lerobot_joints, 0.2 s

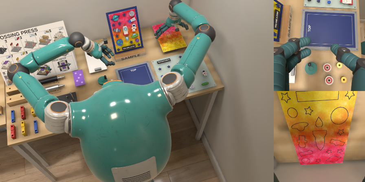R joints 82 69 -80 64 97 -72 -78, 576 -433 85, 10 1 -100, -1 100 1, 126, tips 0 -97 130, 12 96 133, -12 97 132. L joints 83 50 -57 117 -86 65 -98, 388 -33 218, 0 -58 -81, -100 0 0, 35, tips 0 29 146, 12 -23 147, -12 -23 147. Torso joints 473. Base. Camera -545 32 1381, 52 -10 -85, -26 -96 -4
{"right_j1.pos": 82.0, "right_j2.pos": 68.7, "right_j3.pos": -79.9, "right_j4.pos": 64.5, "right_j5.pos": 97.5, "right_j6.pos": -71.7, "right_j7.pos": -77.6, "right_grip.pos": 100, "right_thumb_x.pos": 0.0, "right_thumb_y.pos": -96.7, "right_thumb_z.pos": 130.1, "right_index_x.pos": 11.5, "right_index_y.pos": 95.9, "right_index_z.pos": 132.6, "right_middle_x.pos": -11.5, "right_middle_y.pos": 96.5, "right_middle_z.pos": 132.2, "left_j1.pos": 83.4, "left_j2.pos": 49.9, "left_j3.pos": -56.9, "left_j4.pos": 116.6, "left_j5.pos": -86.1, "left_j6.pos": 65.4, "left_j7.pos": -97.9, "left_grip.pos": 28, "left_thumb_x.pos": 0.0, "left_thumb_y.pos": 28.9, "left_thumb_z.pos": 146.1, "left_index_x.pos": 11.5, "left_index_y.pos": -22.9, "left_index_z.pos": 147.0, "left_middle_x.pos": -11.5, "left_middle_y.pos": -22.9, "left_middle_z.pos": 147.0, "t1.pos": 473.3, "forward.pos": 0.0, "left.pos": 0.0, "turn_left.pos": 0.0}

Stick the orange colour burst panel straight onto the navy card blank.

{"right_j1.pos": 81.9, "right_j2.pos": 65.1, "right_j3.pos": -79.6, "right_j4.pos": 58.4, "right_j5.pos": 96.8, "right_j6.pos": -71.2, "right_j7.pos": -80.1, "right_grip.pos": 100, "right_thumb_x.pos": 0.0, "right_thumb_y.pos": -96.9, "right_thumb_z.pos": 129.9, "right_index_x.pos": 11.5, "right_index_y.pos": 95.6, "right_index_z.pos": 133.0, "right_middle_x.pos": -11.5, "right_middle_y.pos": 97.0, "right_middle_z.pos": 132.3, "left_j1.pos": 83.4, "left_j2.pos": 50.0, "left_j3.pos": -56.9, "left_j4.pos": 116.6, "left_j5.pos": -86.1, "left_j6.pos": 65.4, "left_j7.pos": -97.9, "left_grip.pos": 18, "left_thumb_x.pos": 0.0, "left_thumb_y.pos": 22.8, "left_thumb_z.pos": 145.1, "left_index_x.pos": 11.5, "left_index_y.pos": -19.1, "left_index_z.pos": 145.5, "left_middle_x.pos": -11.5, "left_middle_y.pos": -19.1, "left_middle_z.pos": 145.5, "t1.pos": 473.4, "forward.pos": 0.0, "left.pos": 0.0, "turn_left.pos": 0.0}
